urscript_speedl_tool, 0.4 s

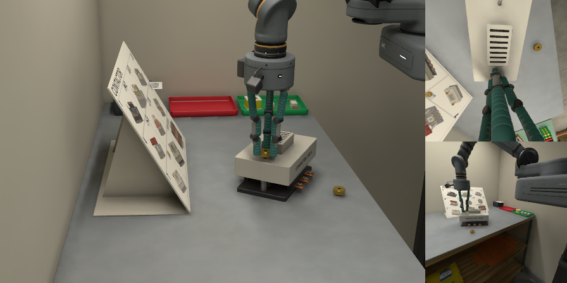R 118 471 1194, 0 100 0, 95 0 32, 24. Base. Camera 1427, 0 36 93, 100 -1 0

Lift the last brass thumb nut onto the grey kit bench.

speedl(in_tool([0.000, 0.002, 0.000, 0.00, 0.00, -2.21]), a=5)
rq_move(223)
set_base([0.000, 0.000, 0.000])
